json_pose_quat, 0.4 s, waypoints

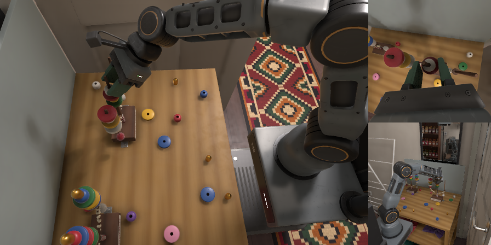R 597 -164 230, 66 25 -71, 34 -94 -1, 37. Base. Camera 478 187 716, -9 -43 -90, -99 9 6
{"arm": {"position": [0.597, -0.164, 0.230], "rotation": [0.069, -0.911, -0.160, -0.374], "gripper": 0.037}, "base": [0.000, 0.000, 0.000]}

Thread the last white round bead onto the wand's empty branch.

{"arm": {"position": [0.555, -0.233, 0.201], "rotation": [0.058, -0.915, -0.134, -0.377], "gripper": 0.040}}
